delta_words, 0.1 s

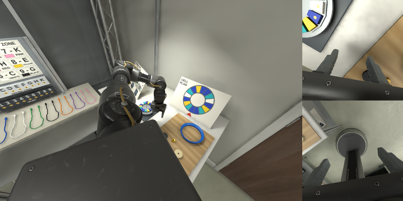R 268 389 -67, 0 100 0, 39 0 -92, 110. L 55 623 537, 0 100 1, 92 0 -40, 64. Base. Head 67 41. Camera 721, 0 66 75, 100 0 0

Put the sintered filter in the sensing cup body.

R right 0 tipaway 0 L right 30 down 8 near 63 tipaway 0 B500500500
